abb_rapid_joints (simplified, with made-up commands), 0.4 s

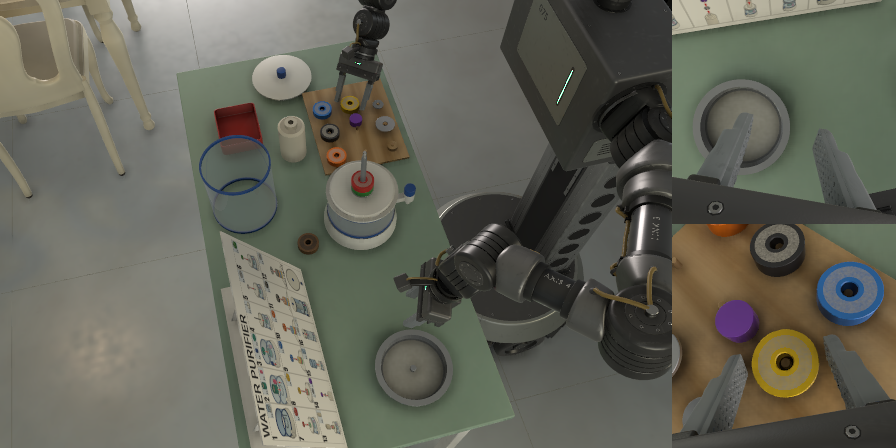R joints 66 69 -118 109 -6 -5 60, 434 -335 748, 39 51 -77, 80 -61 0, 64. L joints 109 60 -117 122 -60 -10 127, 497 348 942, 32 -13 -94, -38 -92 0, 50. Torso joints 725. Camera 750 748 2077, -12 -47 -87, -97 25 0
T_ROB_R: MoveAbsJ [66.2,69.1,-117.8,109.3,-6.0,-5.3,60.4], v10, fine, tool0;
T_ROB_R: g_MoveTo 63.7;
T_ROB_L: MoveAbsJ [108.8,59.7,-117.0,122.5,-60.1,-10.5,127.3], v10, fine, tool0;
T_ROB_L: g_MoveTo 50.5;
Set_torso [724.9];

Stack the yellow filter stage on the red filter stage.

T_ROB_R: MoveAbsJ [67.8,68.6,-120.7,109.0,-4.4,-5.1,60.6], v30, fine, tool0;
T_ROB_R: g_MoveTo 38.7;
T_ROB_L: MoveAbsJ [108.8,59.6,-116.9,122.5,-60.1,-10.4,127.4], v10, fine, tool0;
